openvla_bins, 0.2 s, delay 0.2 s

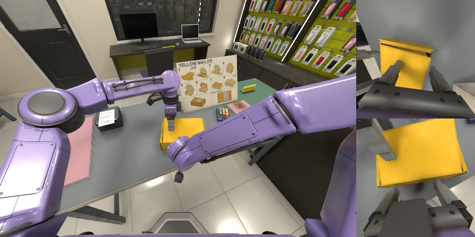R 15 129 527, -2 16 99, 100 -1 2, 94. L -33 21 592, 0 78 63, -2 -63 78, 74. Base. Head 0 46. Camera 532, 0 -70 -72

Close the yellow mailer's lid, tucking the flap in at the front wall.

128 128 128 128 128 128 254 128 130 131 128 128 128 201 128 128 128 128 128
